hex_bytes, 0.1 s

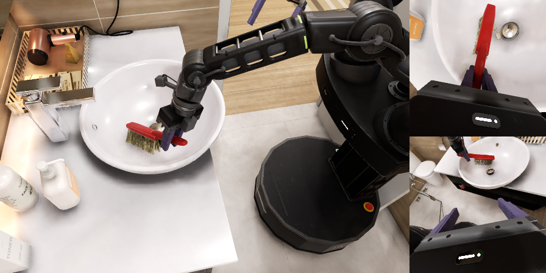R 201 518 761, -44 74 -51, -71 6 70, 110. L -87 667 432, -30 94 -13, 70 31 64, 22. Camera 1535, 2 82 56, 100 -2 0

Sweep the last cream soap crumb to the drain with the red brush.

8008008008008008000008058448067A18127F5FFF
